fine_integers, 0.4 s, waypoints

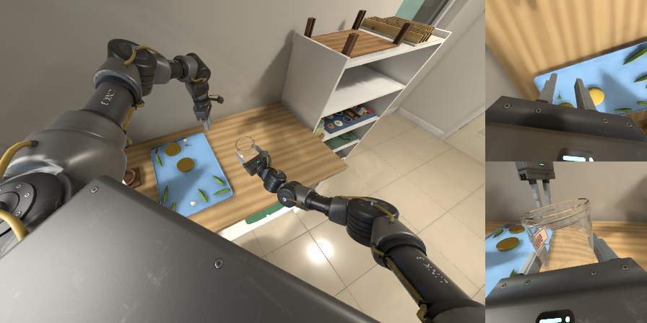R 564 231 141, 53 84 -14, 84 -50 19, 82. L 619 470 164, 1 -5 -100, -93 -36 1, 35. Base. Head 26 53. Camera 117 34 720, 54 26 -80, 43 -90 0
56447,23113,14061,-16896,-11522,-16352,8160,61870,47017,16377,25583,-17603,602,3474,0,0,0,4492,9335

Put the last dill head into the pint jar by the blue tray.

56442,23037,14133,-16867,-11527,-16345,7009,56065,60278,8729,26784,-16420,46,3474,2,0,0,4482,9327
